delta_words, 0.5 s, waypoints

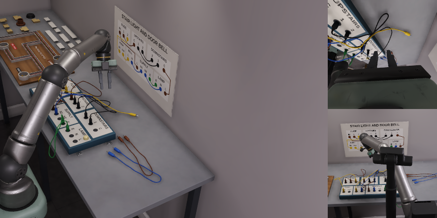R -181 1022 1535, 13 86 -49, 96 1 27, 25. Base. Camera 1168, 5 59 80, 100 -9 0

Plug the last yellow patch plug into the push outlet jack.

R right 70 down 44 near 3 tipnear 14 ccw 37 tipright 11 B500500500
